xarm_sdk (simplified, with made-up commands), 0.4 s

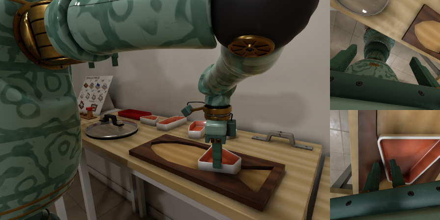R 285 -455 52, 1 0 -100, 99 14 1, 22. L 348 -18 331, 0 0 -100, 0 -100 0, 110. Base. Camera -186 -567 309, 85 47 -23, 47 -88 -7
right.set_servo_cartesian([284.9, -454.8, 51.9, 179.5, 0.0, 98.0])
right.set_gripper_position(167)
left.set_servo_cartesian([348.0, -18.4, 330.8, -180.0, 0.1, 0.0])
left.set_gripper_position(850)
base.move(0.0, 0.0, 0.0)

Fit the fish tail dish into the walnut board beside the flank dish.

right.set_servo_cartesian([284.7, -454.7, 119.4, 179.6, 0.0, 98.1])
left.set_servo_cartesian([348.0, -18.3, 330.9, -180.0, 0.0, 0.0])
